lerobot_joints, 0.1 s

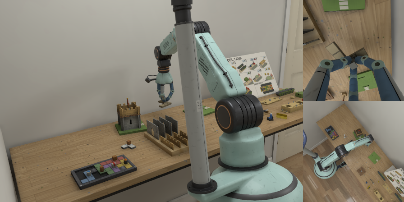R joints 7 34 70 1 64 37, 581 -70 130, 1 -1 -100, 72 -70 1, 9, tips 0 -14 146, 11 6 146, -10 6 146. Torso joints 209. Base. Camera -702 658 607, 85 -43 -31, -46 -88 -5
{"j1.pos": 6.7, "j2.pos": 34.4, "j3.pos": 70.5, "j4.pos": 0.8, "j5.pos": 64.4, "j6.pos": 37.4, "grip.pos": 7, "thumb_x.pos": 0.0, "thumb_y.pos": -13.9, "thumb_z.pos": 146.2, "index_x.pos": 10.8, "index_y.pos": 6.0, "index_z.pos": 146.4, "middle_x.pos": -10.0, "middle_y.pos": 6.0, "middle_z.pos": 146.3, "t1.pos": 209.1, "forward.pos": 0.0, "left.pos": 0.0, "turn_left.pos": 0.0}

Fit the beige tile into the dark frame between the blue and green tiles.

{"j1.pos": 3.1, "j2.pos": 28.1, "j3.pos": 75.6, "j4.pos": 0.2, "j5.pos": 65.4, "j6.pos": 30.1, "grip.pos": 0, "thumb_x.pos": 0.0, "thumb_y.pos": -12.2, "thumb_z.pos": 145.5, "index_x.pos": 4.9, "index_y.pos": 4.3, "index_z.pos": 143.7, "middle_x.pos": -2.7, "middle_y.pos": 3.0, "middle_z.pos": 142.9, "t1.pos": 209.2, "forward.pos": 0.0, "left.pos": -0.2, "turn_left.pos": 0.0}
